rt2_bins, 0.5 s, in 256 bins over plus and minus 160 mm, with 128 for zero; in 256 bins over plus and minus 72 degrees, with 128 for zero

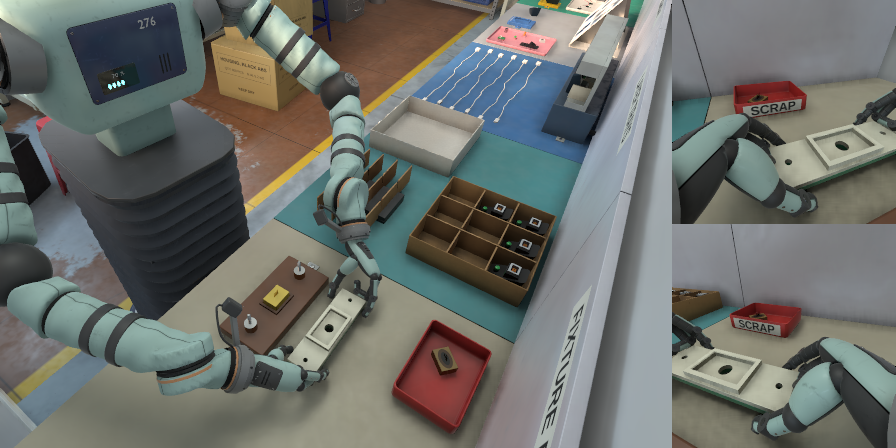R 592 -94 25, -10 70 -71, 99 15 0, 39, tips 13 4 105, 13 75 105, 5 36 62. L 572 42 25, 10 -70 -71, -99 -15 1, 41, tips 13 -2 105, 13 -75 105, 5 -36 62. Base. Camera 817 -309 657, -45 55 -71, 75 66 3

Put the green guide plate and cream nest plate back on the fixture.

0 128 128 128 128 128 128 161 128 133 128 128 122 128 128 128 128 128 128 128 128 128 128 154 128 124 128 128 132 128 128 128 128 128 128 128
